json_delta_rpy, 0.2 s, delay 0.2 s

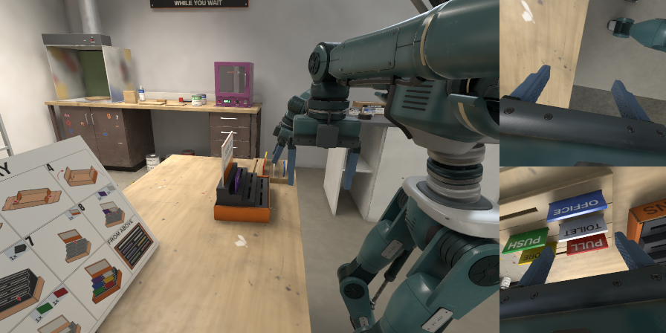R 438 -264 90, 34 1 -94, -1 100 0, 93. L 341 217 206, -1 0 -100, -100 2 1, 94. Base. Camera 416 673 399, 12 -93 -36, -99 -14 2

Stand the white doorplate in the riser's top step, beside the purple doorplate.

{"right": {"position": {"x": 0.0, "y": 0.2, "z": -17.4}}}
